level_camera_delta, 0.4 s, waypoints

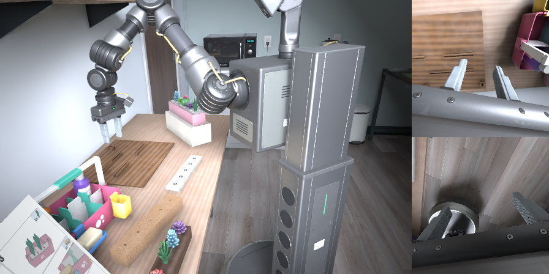R 434 569 1584, 0 100 0, 90 0 44, 110. L -344 405 958, 0 100 0, -48 0 -88, 48. Camera 604, -2 40 92, 100 4 0

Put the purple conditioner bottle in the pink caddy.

done
